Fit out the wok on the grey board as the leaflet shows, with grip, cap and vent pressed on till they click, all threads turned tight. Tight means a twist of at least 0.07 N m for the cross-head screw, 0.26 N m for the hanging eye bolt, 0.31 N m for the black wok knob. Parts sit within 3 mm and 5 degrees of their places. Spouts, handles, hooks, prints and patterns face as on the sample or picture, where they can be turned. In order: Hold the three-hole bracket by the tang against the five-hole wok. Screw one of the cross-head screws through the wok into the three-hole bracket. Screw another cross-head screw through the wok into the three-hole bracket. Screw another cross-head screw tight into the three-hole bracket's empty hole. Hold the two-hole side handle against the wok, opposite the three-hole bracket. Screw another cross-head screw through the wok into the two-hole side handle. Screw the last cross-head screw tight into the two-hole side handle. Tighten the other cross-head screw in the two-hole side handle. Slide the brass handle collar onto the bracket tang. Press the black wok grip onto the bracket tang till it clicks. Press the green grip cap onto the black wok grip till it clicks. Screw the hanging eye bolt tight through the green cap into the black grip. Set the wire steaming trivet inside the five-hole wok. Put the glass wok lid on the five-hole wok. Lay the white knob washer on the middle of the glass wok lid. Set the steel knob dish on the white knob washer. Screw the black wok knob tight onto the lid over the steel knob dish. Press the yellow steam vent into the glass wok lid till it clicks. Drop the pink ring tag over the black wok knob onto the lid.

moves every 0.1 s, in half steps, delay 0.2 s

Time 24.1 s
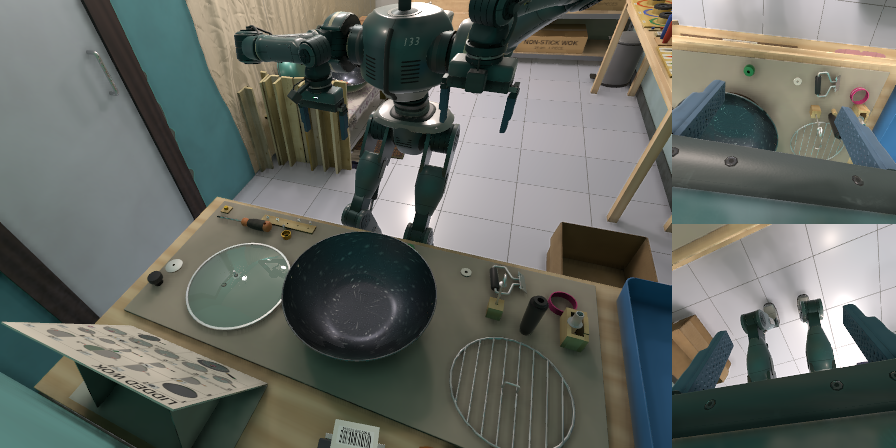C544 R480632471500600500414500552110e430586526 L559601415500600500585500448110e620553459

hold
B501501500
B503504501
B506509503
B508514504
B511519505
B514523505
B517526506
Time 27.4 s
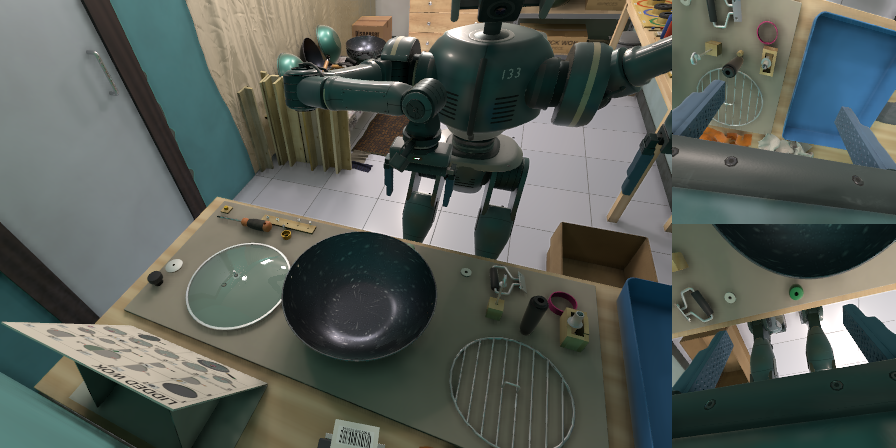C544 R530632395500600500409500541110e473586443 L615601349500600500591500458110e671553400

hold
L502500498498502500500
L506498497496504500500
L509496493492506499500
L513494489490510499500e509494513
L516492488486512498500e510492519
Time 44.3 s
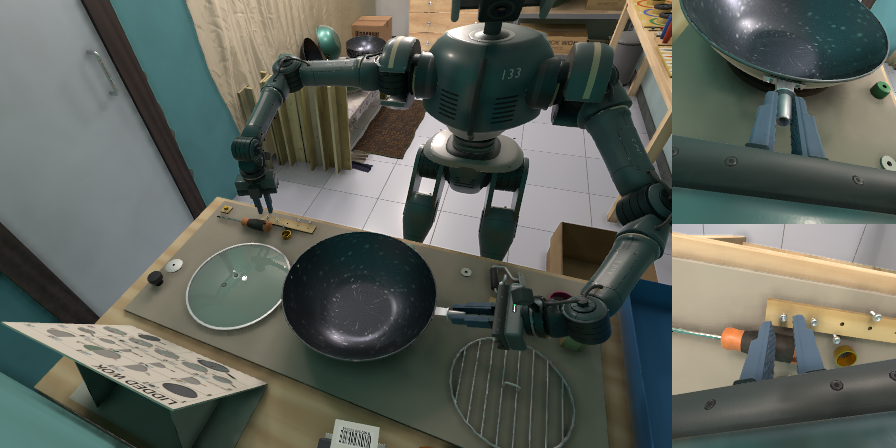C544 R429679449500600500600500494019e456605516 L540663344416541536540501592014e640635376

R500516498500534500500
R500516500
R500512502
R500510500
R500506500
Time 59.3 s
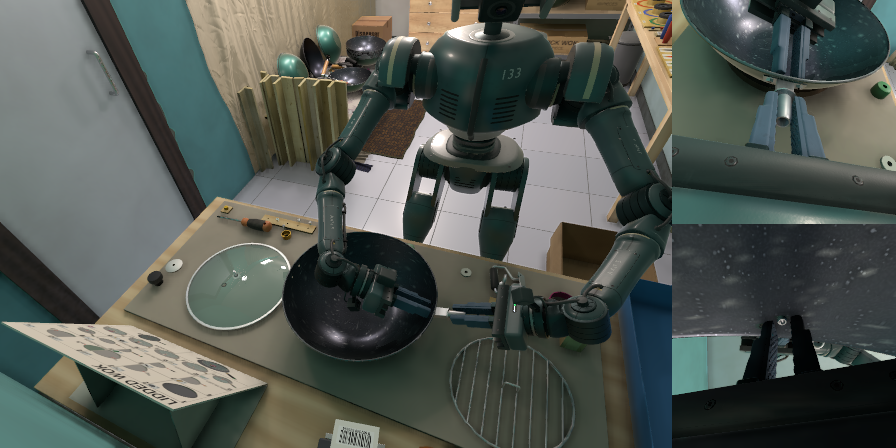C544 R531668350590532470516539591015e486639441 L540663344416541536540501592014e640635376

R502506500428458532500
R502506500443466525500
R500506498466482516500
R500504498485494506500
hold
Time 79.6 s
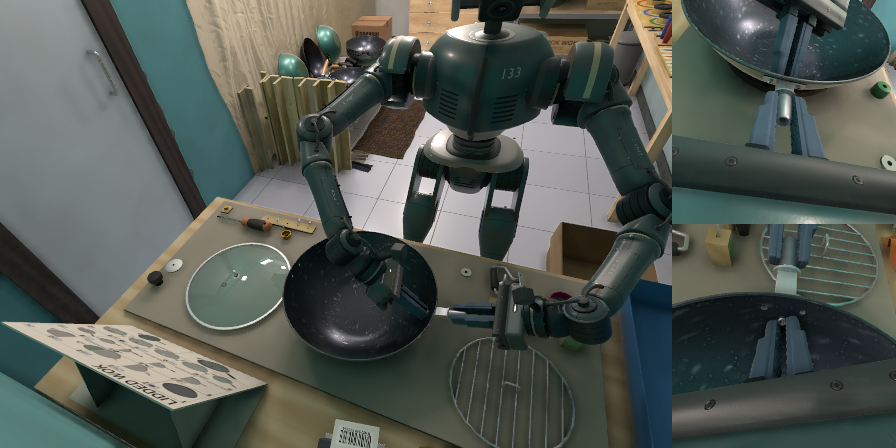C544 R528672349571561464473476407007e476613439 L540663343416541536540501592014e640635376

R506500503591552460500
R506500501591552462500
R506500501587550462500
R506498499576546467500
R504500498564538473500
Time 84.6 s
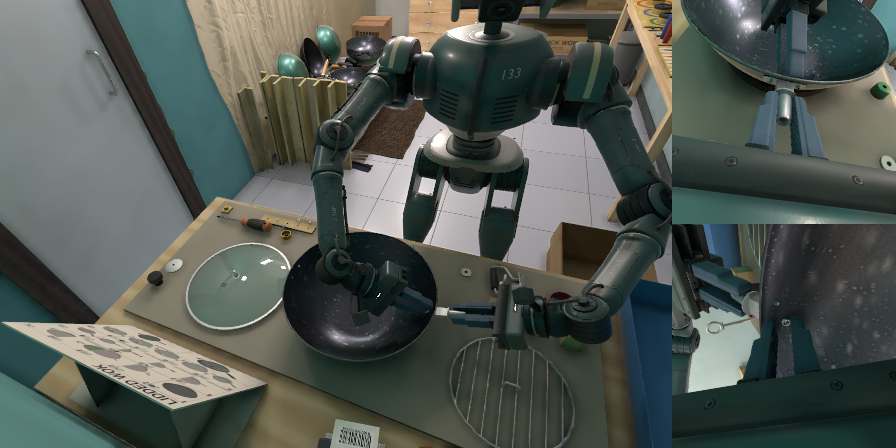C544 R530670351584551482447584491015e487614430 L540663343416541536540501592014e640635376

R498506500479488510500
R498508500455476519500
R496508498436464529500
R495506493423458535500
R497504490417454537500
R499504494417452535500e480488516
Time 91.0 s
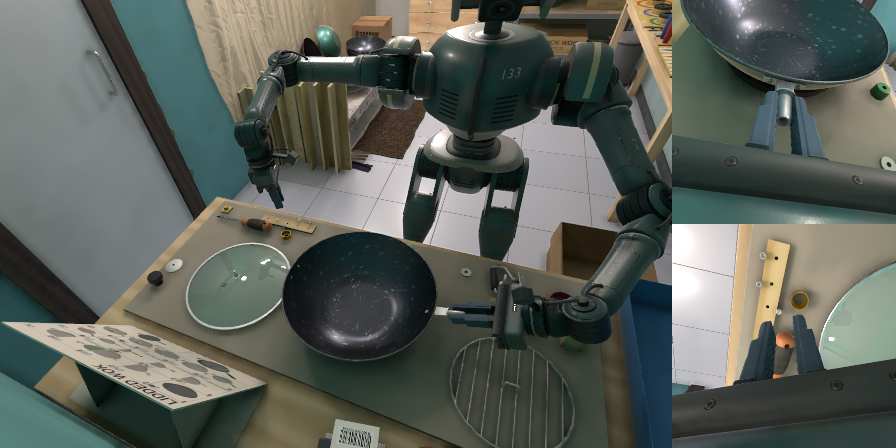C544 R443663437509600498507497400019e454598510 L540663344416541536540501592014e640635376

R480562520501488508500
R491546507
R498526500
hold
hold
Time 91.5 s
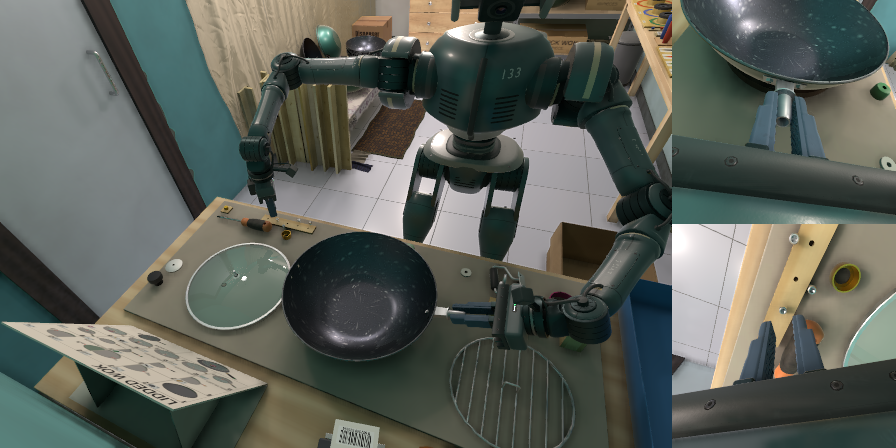C544 R436678445500600500521500402019e455602515 L540663344416541536540501592014e640635376

R500500500
hold
R500504500500488500500
R502508498502466500500
R502510498502450500500
R500514498500444500500
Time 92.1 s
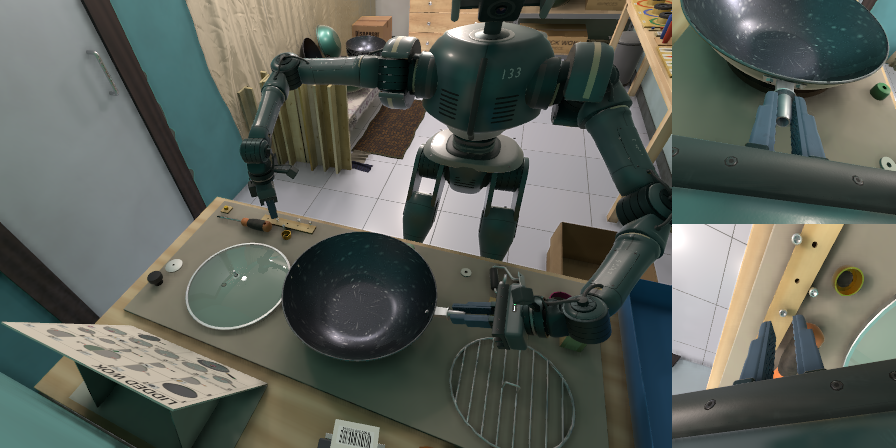C544 R436679445500600500527500404019e455602515 L540663344416541536540501592014e640635376

R500516498500456500500
R500518498500478500500
R500514500
R498512500
R498508500
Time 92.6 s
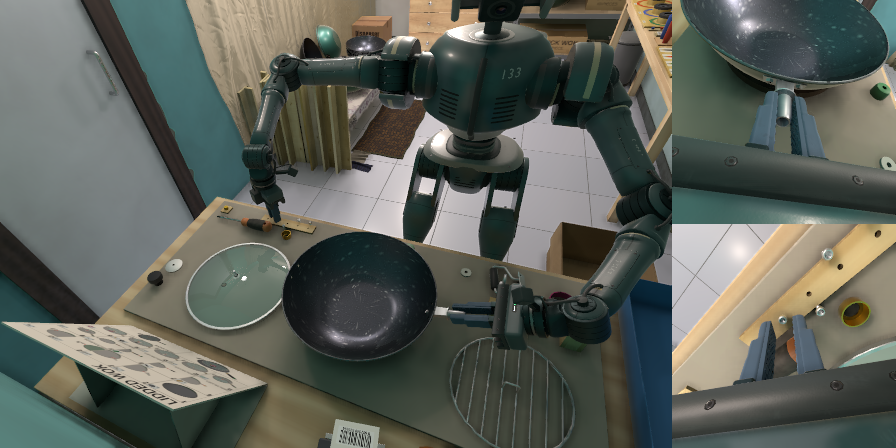C544 R436683445500600501559501419019e455602513 L540663344416541536540501592014e640635376

R500504500
hold
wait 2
R500500500500500500496
hold
R500500500500500500496
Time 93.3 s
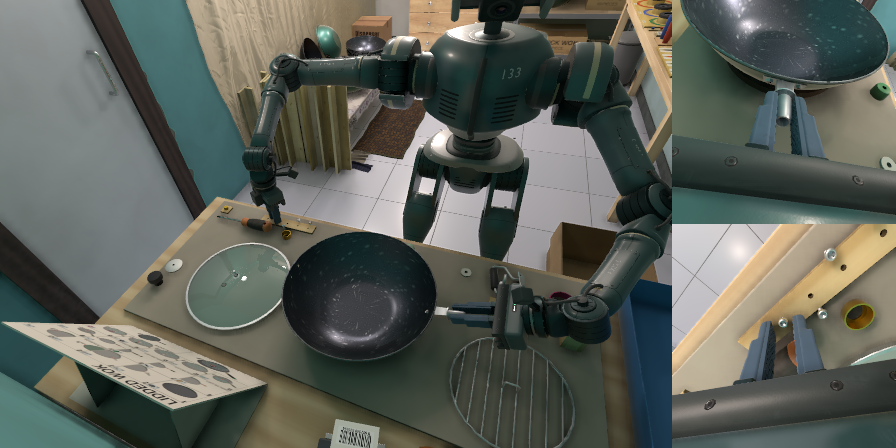C544 R436684445500600500559500419019e454603512 L540663344416541536540501592014e640635376

hold
R500500500500500500497
hold
R500500498500500500497
hold
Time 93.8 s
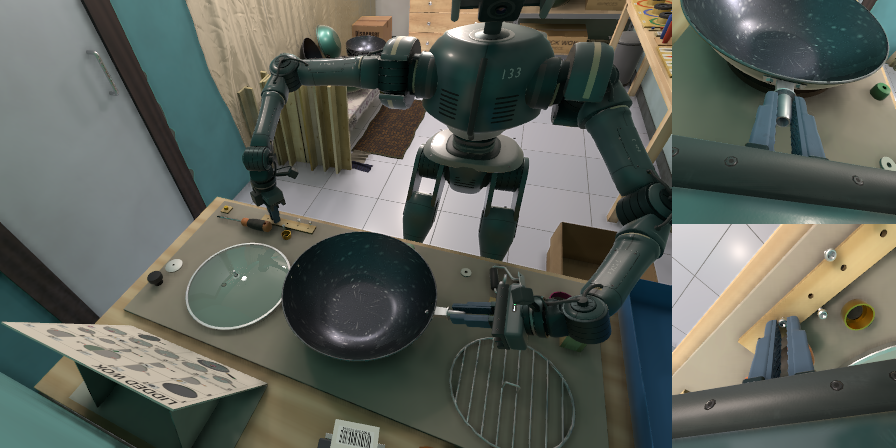C544 R436684445500600500559500419008e454603512 L540663344416541536540501592014e640635376

hold
hold
R500488500
R502472498500500498500
R514448486497498494500
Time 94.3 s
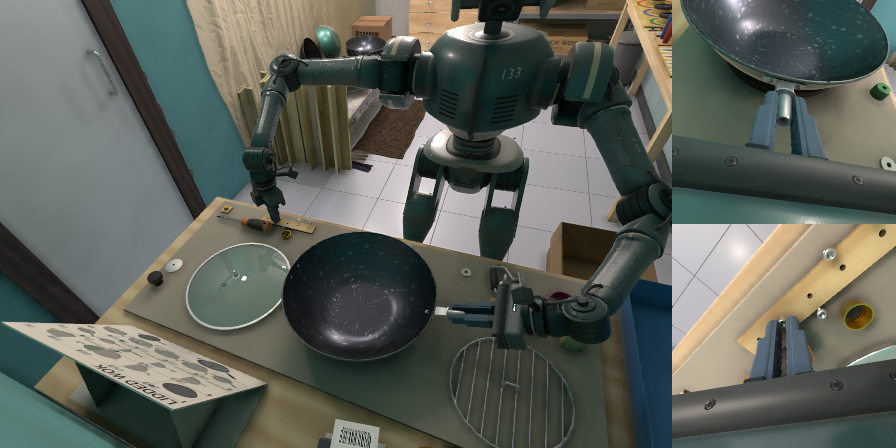C544 R436684444500600501558500419007e454603512 L540663344416541536540501592014e640635376

R526432471493494487500
R540420454490492481500
R553418440489490477500
R565428427487488472500
R572444418485488472500
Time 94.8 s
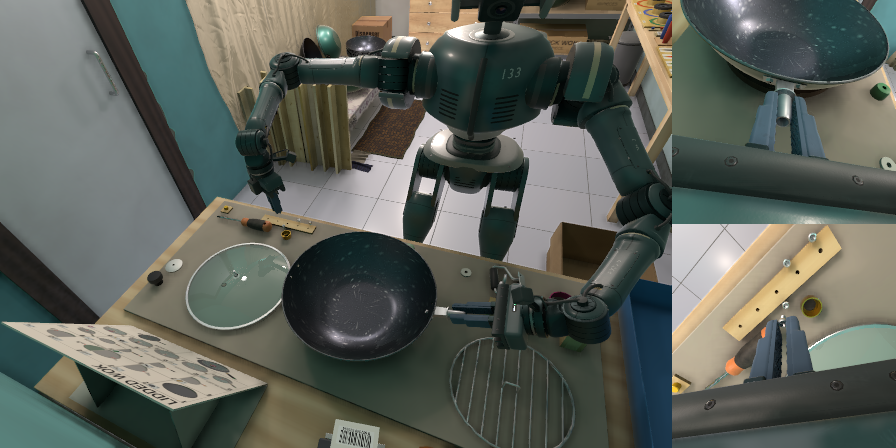C544 R443668437511599495561489422007e455601512 L540663344416541536540501592014e640635376

R575464410485490472500
R579478407485490474500
R579488407485490474500
R579492407483490474500
R577496406483490476500
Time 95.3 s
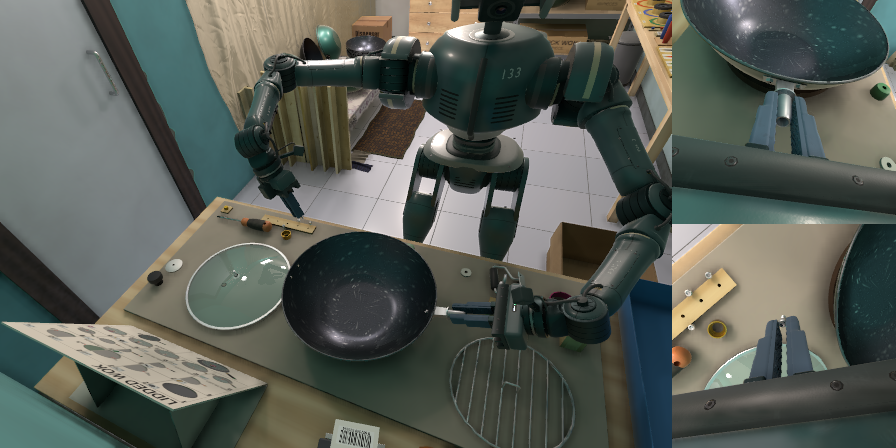C544 R463656414535592485563464431007e453597498 L540663344416541536540501592014e640635376

R578496404483492476500e507506424
R580496405483492476500e511510423
R579496407482492478500e515516423
R577496408480492478500e519520428
R577496406480494478500
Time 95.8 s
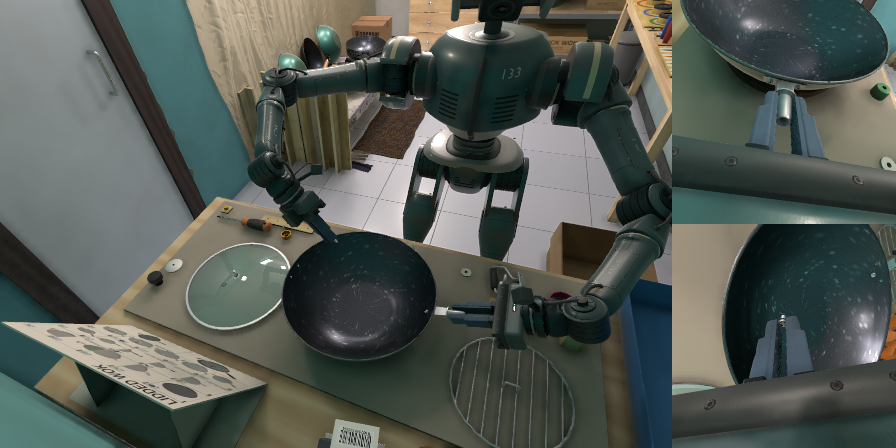C544 R484655389557579476558441444007e454599478 L540663344416540536540501592014e640635376

R577500406480494478500
R577504406481494476500
R575510408481494476500
R573518412480494480500
R567528425484496484500
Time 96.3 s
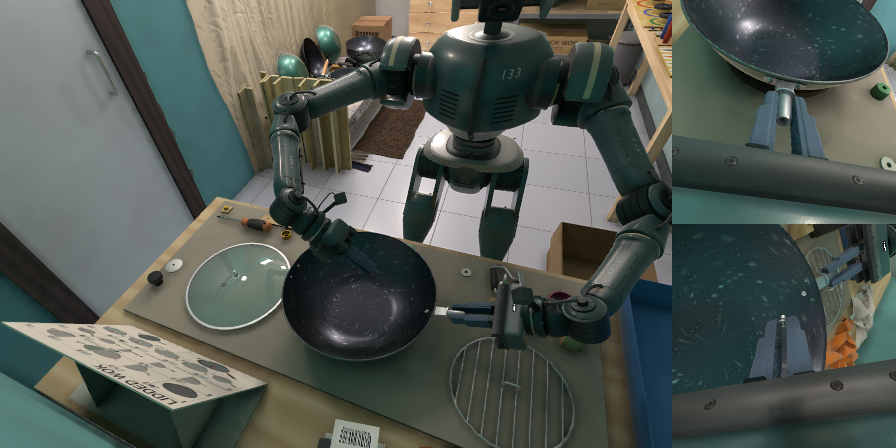C544 R505655364574560469546421459007e461607458 L540663344416541536540501592014e640635376

R559534443487498488500
R542532465493500493500
R526524483
R511512493
hold
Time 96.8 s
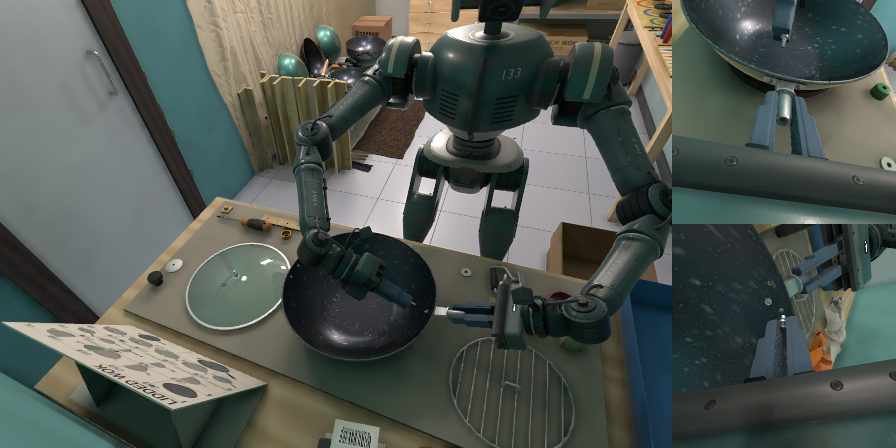C544 R520662349581547465537413469007e474619442 L540663344416540536540501592014e640635376

hold
R500500500
R500500500498498502500
R502500500479490510500
R502500498460478517500
R502504498445470526500
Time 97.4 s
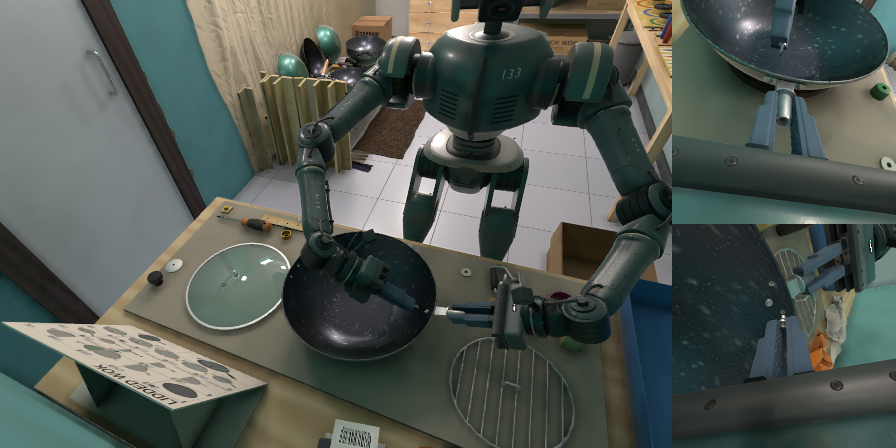C544 R521663349581547465539412472007e475620441 L540663344416541536540501592014e640635376

R504502496436464529500
R504502498432462530500
R504502498432462530500
R502504498432464532500
R504502496432464532500e500508502
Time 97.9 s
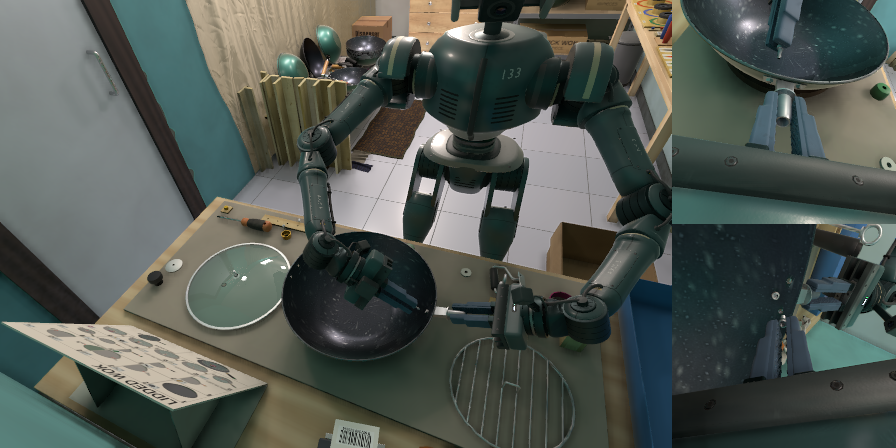C544 R522663348580547463559426533007e476623442 L540663344416541536540501592014e640635376

R504502496432462532500
R504502496434462530500
R506504497442468527500
R508504497455476521500
R508504497475486511500
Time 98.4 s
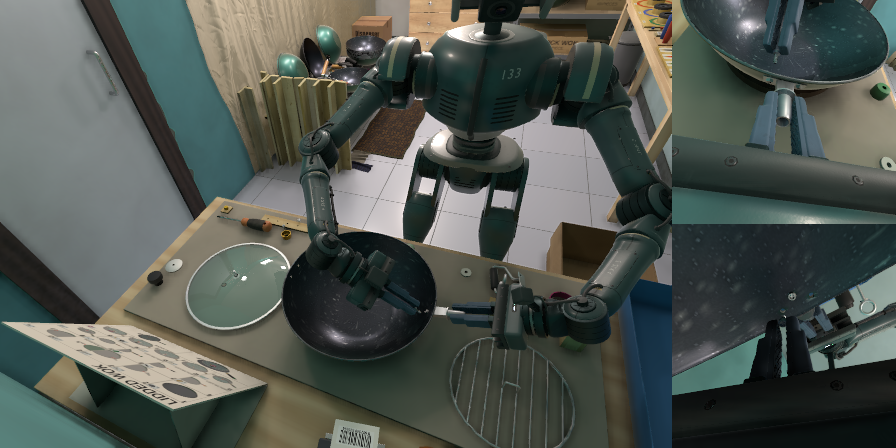C544 R523664347580547462552480583007e476626442 L540663344416541536540501592014e640635376

R507504495
hold
hold
hold
R502502500500502502500
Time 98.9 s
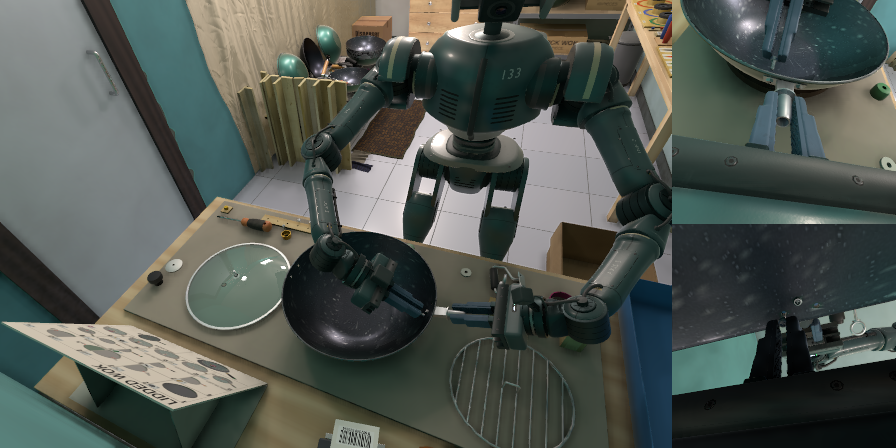C544 R525665346580546461545498589007e478628442 L540663344416540536540501592014e640635376

R504502498
R504502498
R506502497
R506504497
R506504497
R506504499
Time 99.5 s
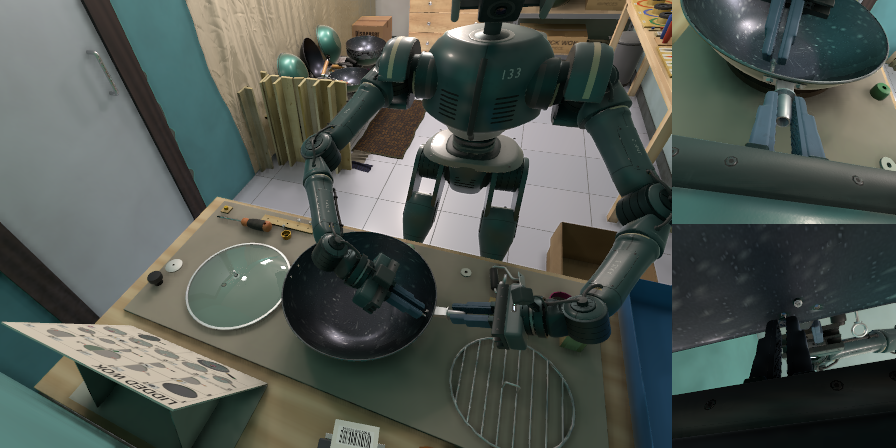C544 R526665346579547460546498589007e478628442 L540663344416540536540501592014e640635376

R506504499
R506504497
R506504497
R504504496
R502504498
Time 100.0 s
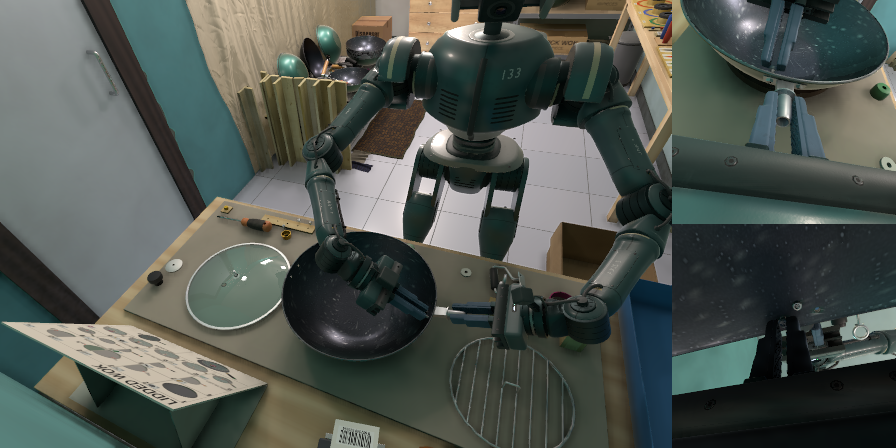C544 R528666345579547460546498589007e479629441 L540663344416540536540501592014e640635376

hold
hold
R502504500
R504504498504502498500
R502504498521512490500
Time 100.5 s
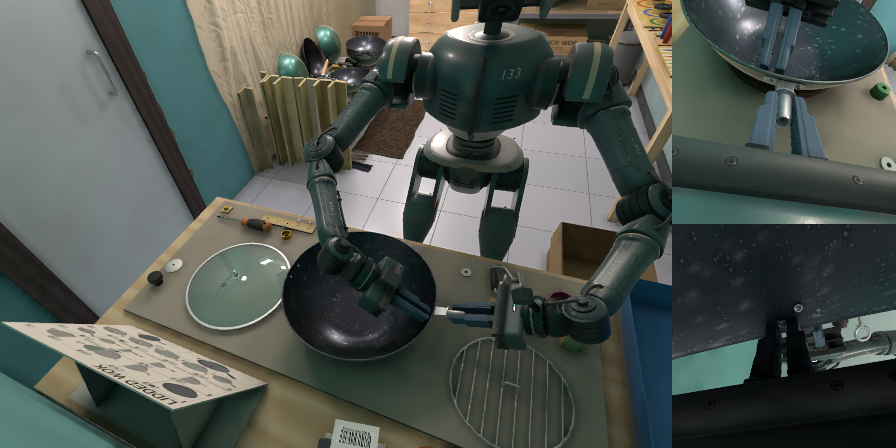C544 R528667345579547460546498589007e479629441 L540663344416540536540501592014e640635376

R502504498545524481500
R500504498564536473500
R500504498576544469500
R500506498581548465500
R500506498583548463500
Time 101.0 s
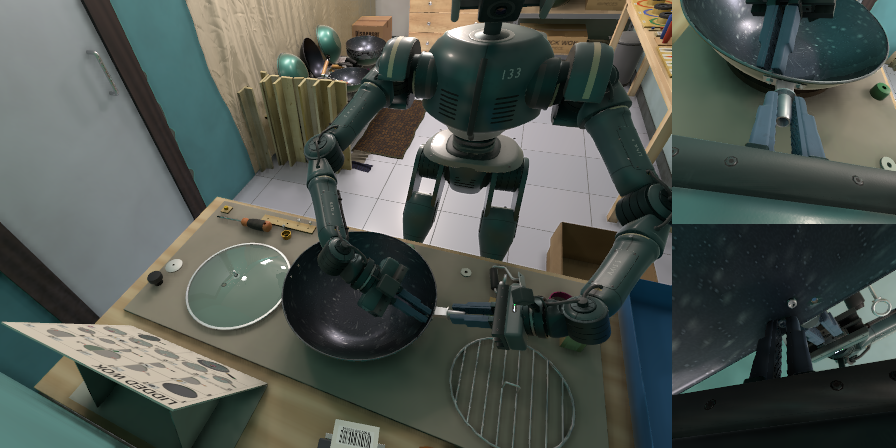C544 R528667344578549461559462571007e480627440 L540663344416540536540501592014e640635376

R500506498585548462500e508478485
R500506500585546462500
R500506500585546464500
R502506500583546465500
R502506500572542470500
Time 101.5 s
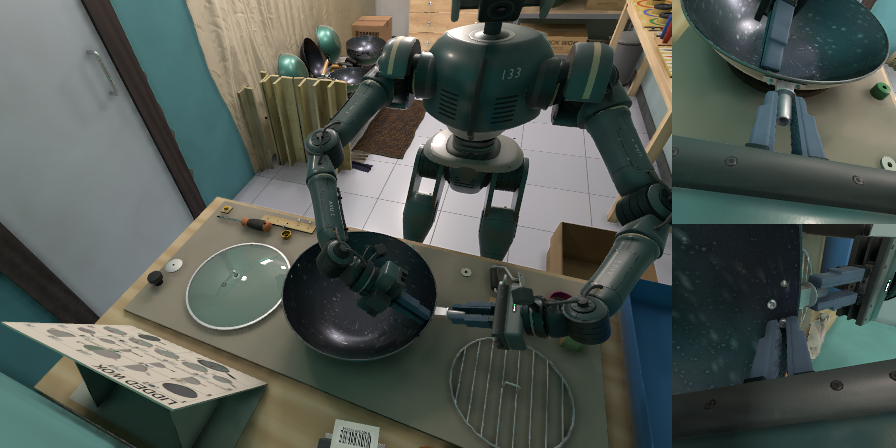C544 R528668344579550464553415497007e481623437 L540663344416540536540501592014e640635376

R502504500559534477500
R502504502536518486500
R502502502517506494500
hold
hold
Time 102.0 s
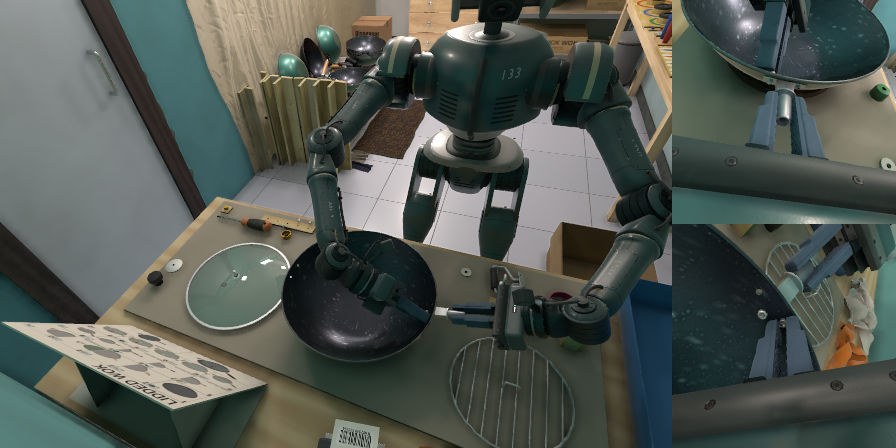C544 R528668344579550466527421445007e482621435 L540663344416540536539500592014e640635376

R504504500504500500508 L500500500498502498500
hold
hold
R504498496
R504498496498498502500
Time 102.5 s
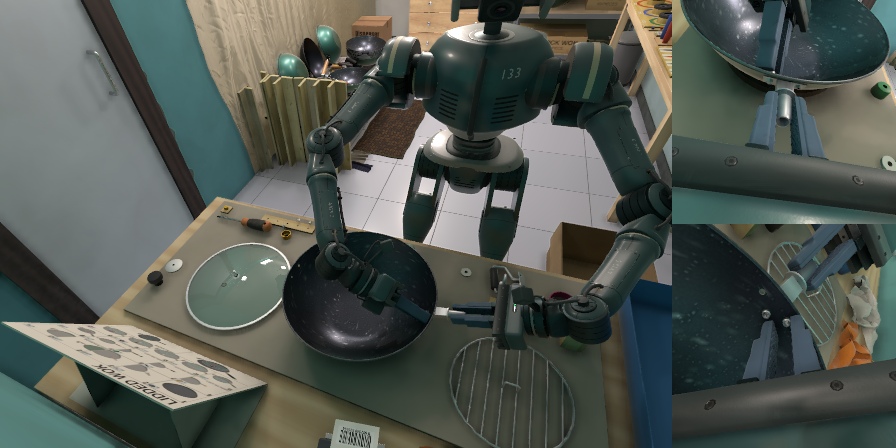C544 R527669345579551466526422444015e482621436 L540663343416541536540502592014e640635376

R504498496474492515500
R503496494448484528500
R505494495425474538500
R504492496410466544500
R504492498406462543500
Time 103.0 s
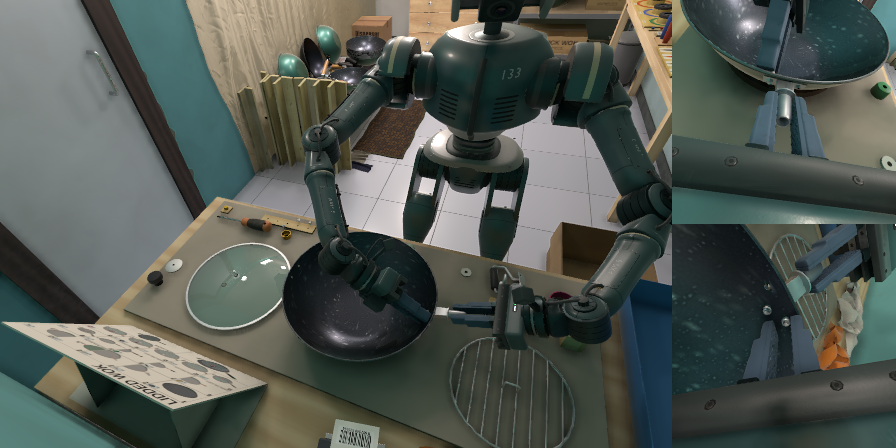C544 R527668344575552459541415466015e479620438 L540663343416541536540501592014e640635376

R500494498405462541500
R500494500403458537500
R500494502405456535500
R504498502411452538500e524542499
R504500502416450543500
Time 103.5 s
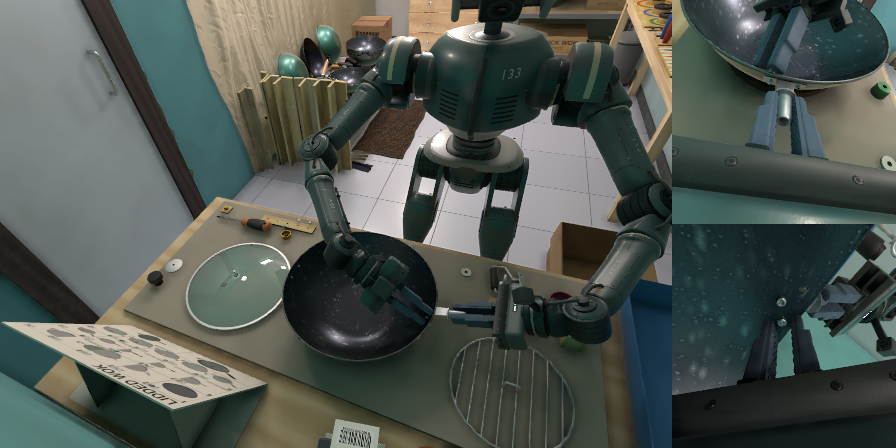C544 R528666344575537446565446553015e475631446 L540663343416541536540501592014e640635376

R504498502427456542500
R504500504440464533500
R504500502466480518500
R502502500487492507500
R502500500498498502500
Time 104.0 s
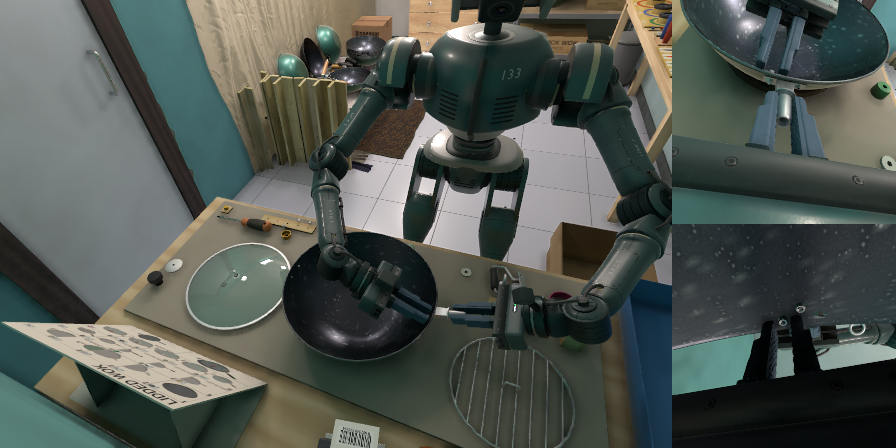C544 R529666345584531455543513589015e481638444 L540663343416541536540501592014e640635376

hold
hold
R502498498500500500496
R504498498
R504498498500500500497
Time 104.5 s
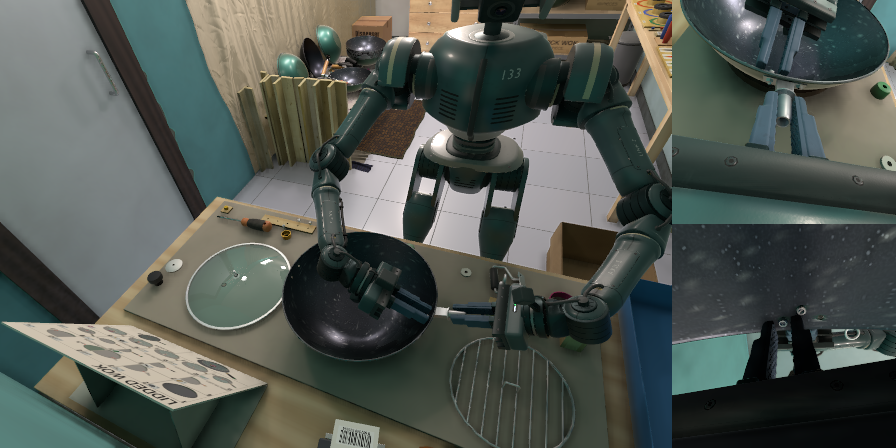C544 R529666345584531455542516589014e482638443 L540663343416541536540501592014e640635376

R504498498504502496500
R502498496520512486497
R500498496539524476500
R501500494558536467500
R501500494571544458500
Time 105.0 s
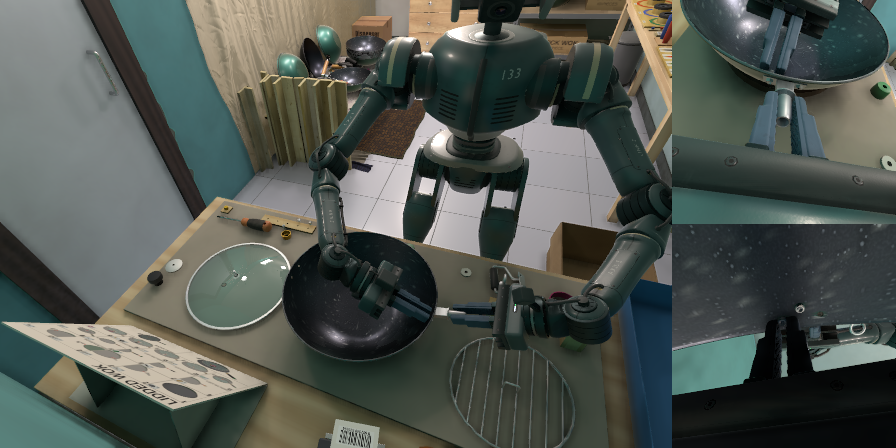C544 R529666344583531454547505588007e481638444 L540663343416541536540501592014e640635376

R499500494576548455500
R499502494576548455500
R500502496576548455500e478460501
R500502496576548455500
R500502496576546455500
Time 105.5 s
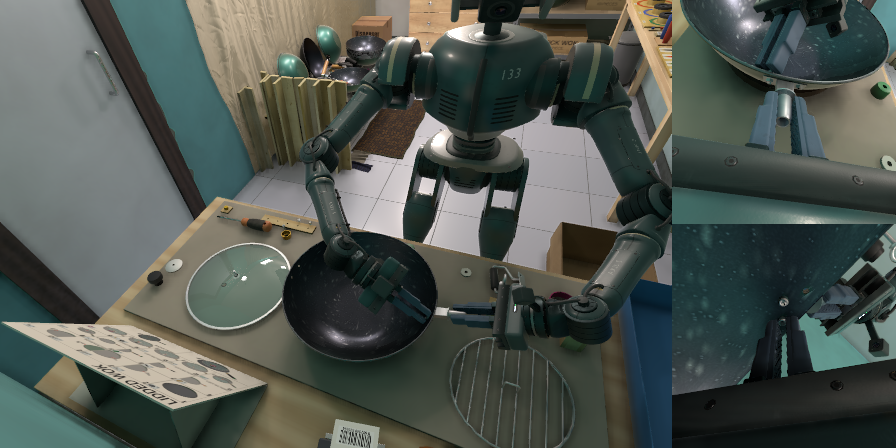C544 R528667343574536443564437544007e476634447 L540663343416541536540501592014e640635376

R500502498576546455500
R502504498576548455500
R502502498574548454500
R502502500565542459500
R504502500552534468500
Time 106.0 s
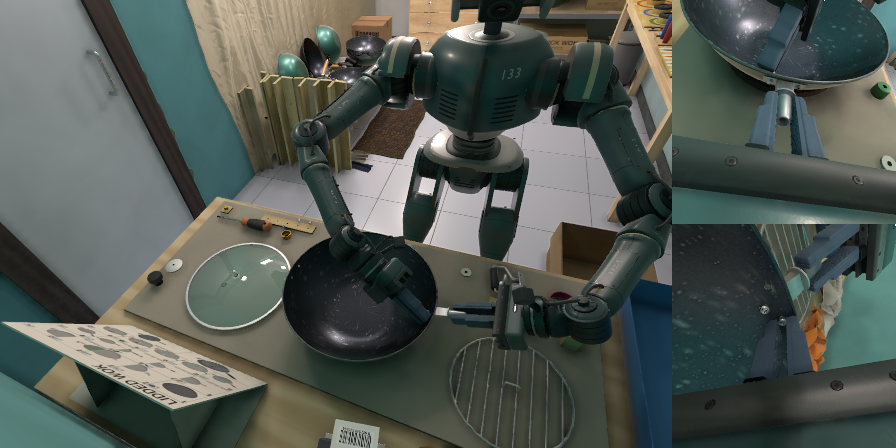C544 R527668343566549443535413465007e472620444 L540663343416541536540501592014e640635376

R504500498528520481500
R504498498509508491500
hold
hold
R504498496498500498508
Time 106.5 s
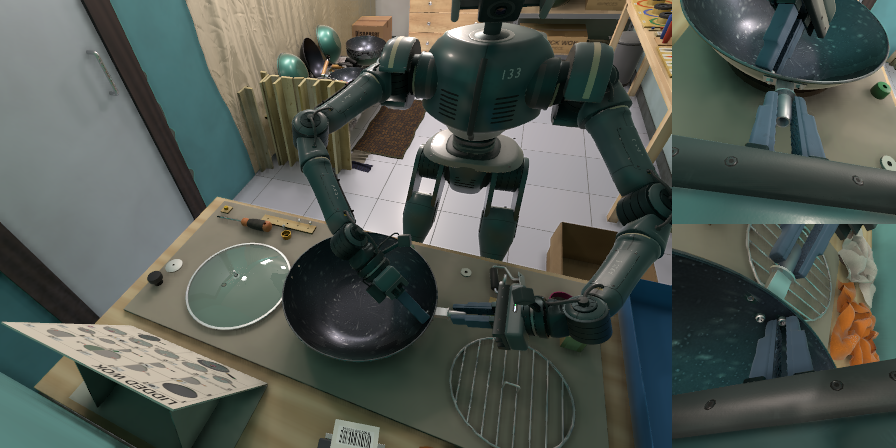C544 R527668344564555446509425434007e473612441 L540663343416541536540501592014e640635376

hold
hold
hold
R500500500489494507500
R500500498470482519500
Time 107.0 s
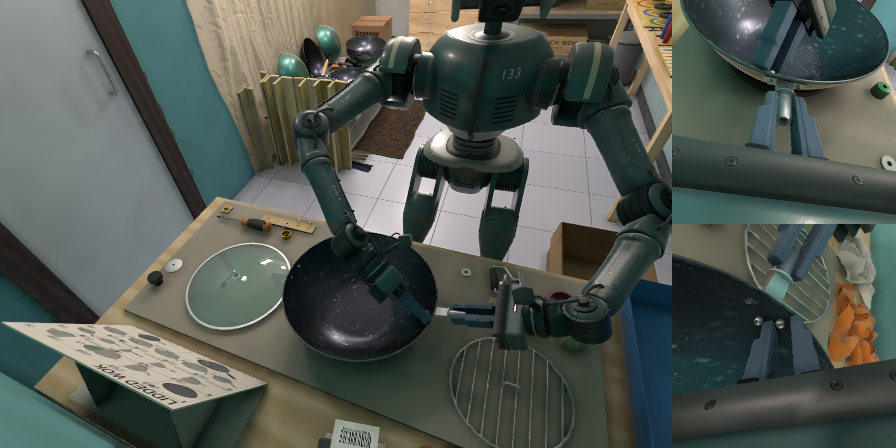C544 R528668343564554446508425435015e474612441 L540663343416541536540501592014e640635376

R500498498448468528500
R498498498433460536500
R498498498427456542500
R500496498424456543500
R502496500424454545500e509548511
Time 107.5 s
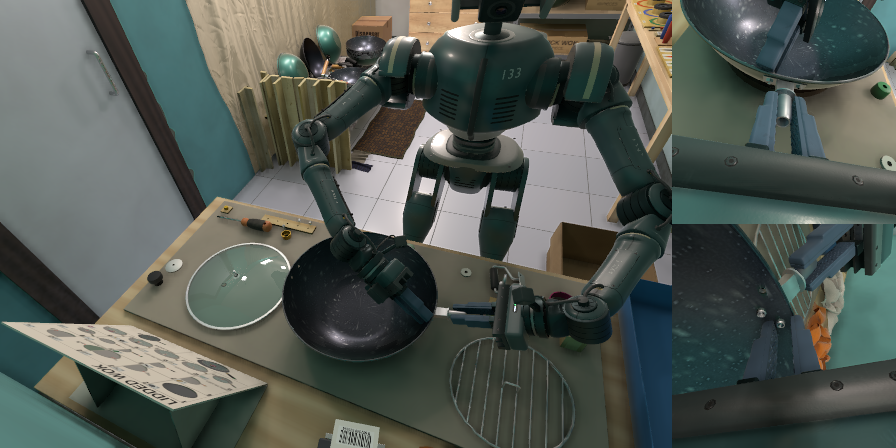C544 R528668343567546442539412474015e472620444 L540663343416541536540501592014e640635376

R502496502424454545500
R504496502422454543500
R504498502422454543500
R504498502424454543500
R504498502424454543500
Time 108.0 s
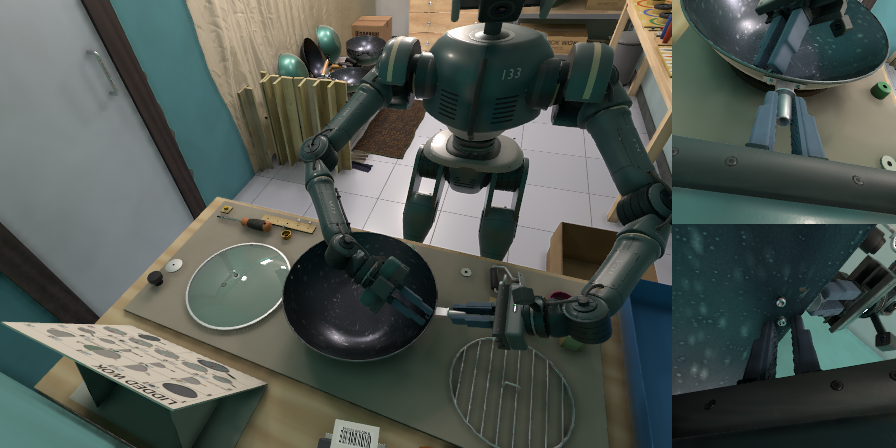C544 R529667343575534444564444552015e475633447 L540663343416541536540501592014e640635376

R504500502429456540500
R506498503437462535500
R506498501457474525500
R504498498479488512500
hold
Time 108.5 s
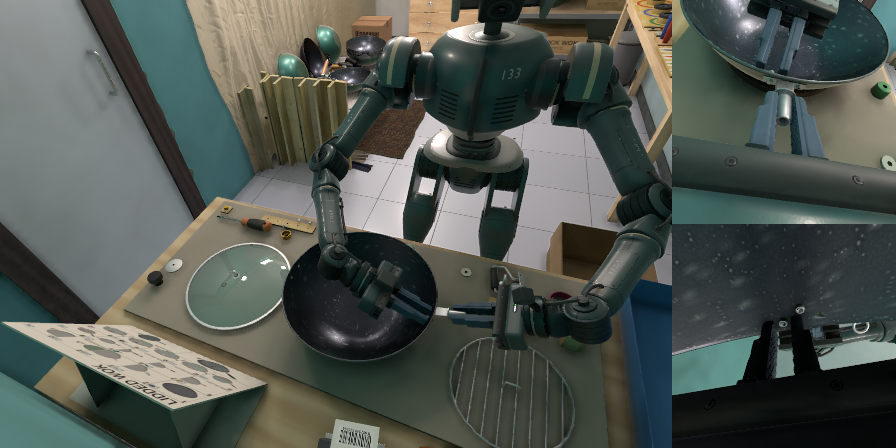C544 R529666345583531454545510589015e481638444 L540663343416541536540501592014e640635376

hold
R504496496500500498496
R506496497
R506496499500500500497
R506496499504502498500
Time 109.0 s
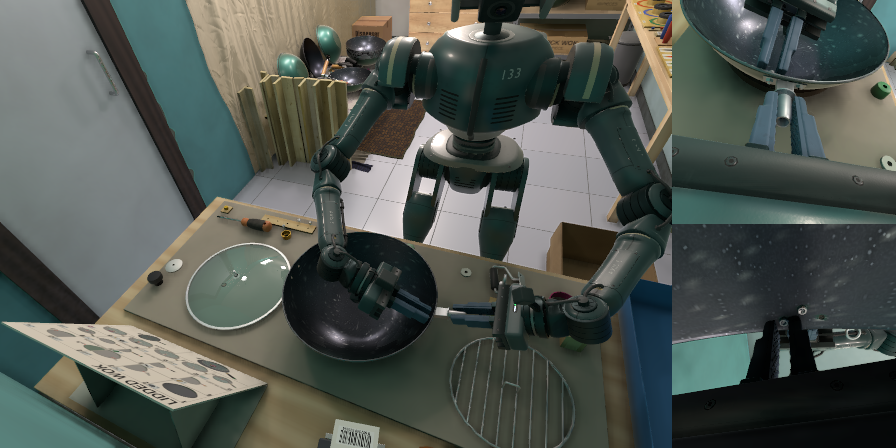C544 R529666344584531455542516589011e482638443 L540663343416541536540501592014e640635376

R505496495521512488497
R505496495541524475500
R503496492559536465500e480488514
R503498492569544458500
R501498492576548455500
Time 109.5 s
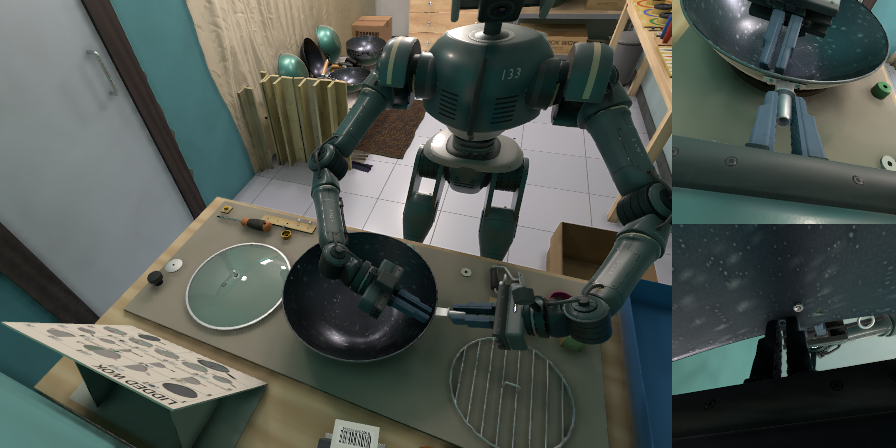C544 R529666344582531452553493585007e481638444 L540663343416541536540501592014e640635376

R501500494576548455500 L498502504
R501500494576548455500
R503500494578548455500
R503502494578548453500
R502502496576548453500
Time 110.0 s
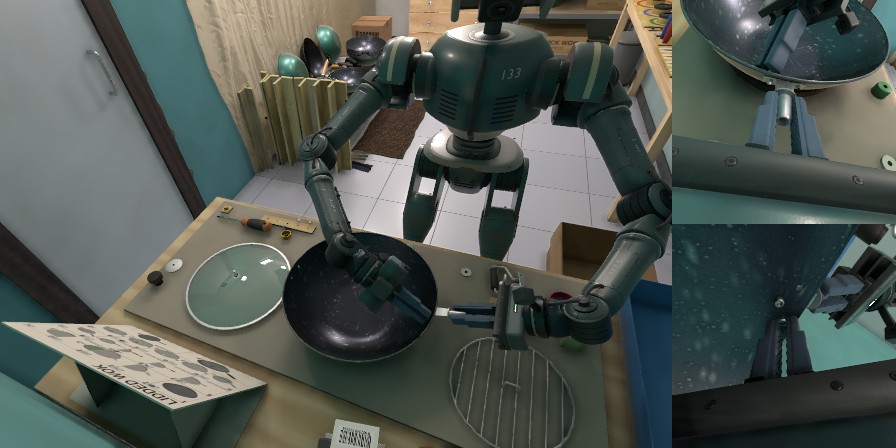C544 R528667343572538442562427529007e475632447 L540663343416541536540501592014e640635376

R502502496576548455500e496434481
R502502498574548456500
R504502498565542459500
R504500498554536466500
R504498496533522480500
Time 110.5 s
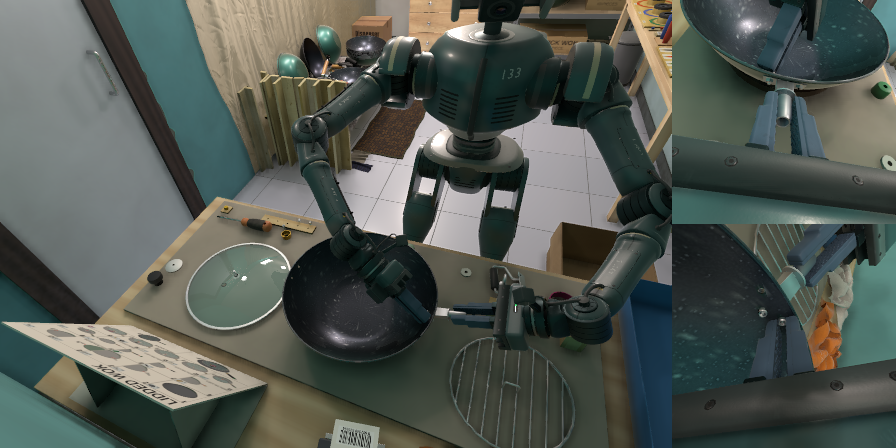C544 R528668343565552444526416452007e472616443 L540663343416541536540501592014e640635376

R504498496
hold
hold
R504498496498502496508
hold
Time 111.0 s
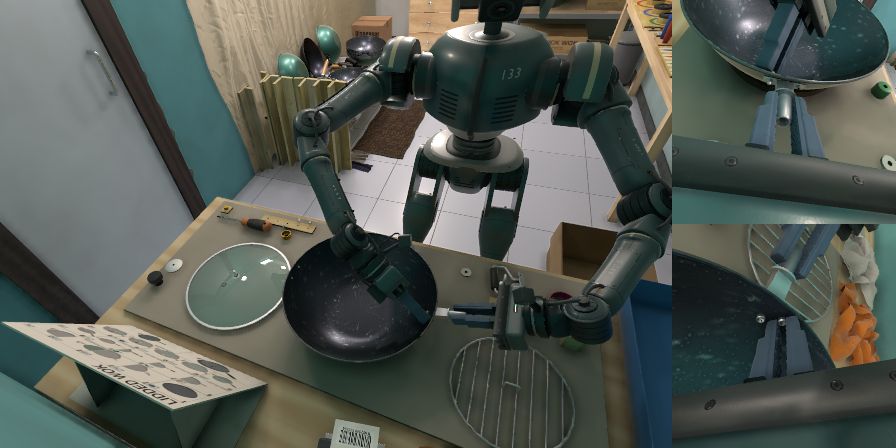C544 R528668344564556447510425434007e474611441 L540663343416541536540501592014e640635376

hold
hold
R500500498489494505500
R500500498470482517500
R500498498450470528500
